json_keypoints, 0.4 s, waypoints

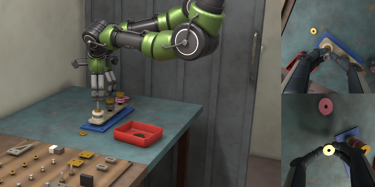R 648 -147 58, -16 5 -99, -95 28 17, 19, tips 0 -19 144, 12 17 145, -12 18 145. L 570 60 115, 0 0 -100, 52 -85 0, 6, tips 0 13 145, 12 -10 147, -12 -11 147. Base. Camera -99 1277 560, 37 -88 -30, -92 -39 2
{"right": {"points": [668.1, -152.4, 176.3, 666.8, -152.0, 54.8, 630.0, -141.2, 61.4], "thumb": [0.0, -18.6, 143.7], "index": [11.5, 17.2, 144.6], "middle": [-11.5, 17.7, 144.9]}, "left": {"points": [570.6, 59.9, 235.0, 577.3, 48.8, 115.0, 563.7, 71.1, 115.0], "thumb": [0.0, 12.5, 145.0], "index": [11.5, -10.1, 147.0], "middle": [-11.5, -11.3, 146.9]}, "base": [0.0, 0.0, 0.000]}

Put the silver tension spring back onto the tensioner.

{"right": {"points": [668.3, -152.5, 176.3, 659.9, -149.5, 56.1, 637.2, -143.0, 60.2], "thumb": [0.0, 8.3, 130.6], "index": [11.5, -4.2, 135.2], "middle": [-11.5, -5.8, 134.4]}, "left": {"points": [570.5, 59.8, 205.0, 576.8, 49.9, 85.0, 564.2, 70.0, 85.0], "thumb": [0.0, 12.6, 144.5], "index": [11.5, -9.6, 146.5], "middle": [-11.5, -10.8, 146.4]}, "base": [-0.6, 0.5, 0.000]}
